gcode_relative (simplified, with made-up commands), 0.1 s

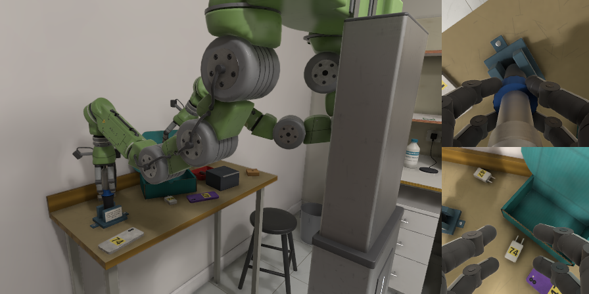R 554 -14 244, 55 15 -82, 26 -97 0, 35, tips 18 -26 147, 18 25 147, -18 26 147, -18 -25 146. L 605 226 120, 0 0 -100, 85 -53 0, 21, tips 21 16 146, 18 -21 146, -18 -17 145, -18 19 146. Base. Camera -245 622 492, 64 -73 -25, -75 -66 2

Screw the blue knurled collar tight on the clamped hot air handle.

T1 G91 G1 X0.0 Y0.0 Z0.0 A0.0 B0.0 C0.0 S34.5
T2 G91 G1 X0.1 Y-0.1 Z0.5 A0.0 B0.0 C0.0 S7.0
T2 M100 (thumb) 1.0 2.5 1.0
T2 M100 (index) -0.5 -6.1 2.0
T2 M100 (middle) -0.5 -4.0 1.5
T2 M100 (ring) -0.5 6.0 2.0
